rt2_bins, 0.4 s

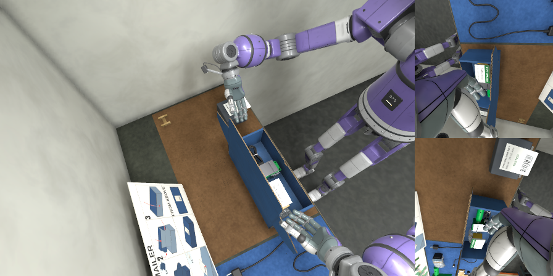R 533 -203 295, 30 93 -21, -30 -11 -95, 88, tips 15 -5 124, 21 98 126, 4 98 125, -12 99 122. L 571 193 313, 41 -89 -20, 50 4 86, 66, tips 15 -6 125, 21 -87 126, 4 -87 125, -12 -88 122. Base. Camera 745 205 1020, -10 -45 -89, -91 40 -10

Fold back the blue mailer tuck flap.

0 152 128 141 143 166 100 21 128 128 128 128 128 128 128 128 128 128 128 128 128 128 128 127 128 128 79 128 128 128 128 128 128 128 128 128 128 128 128 128 128 128
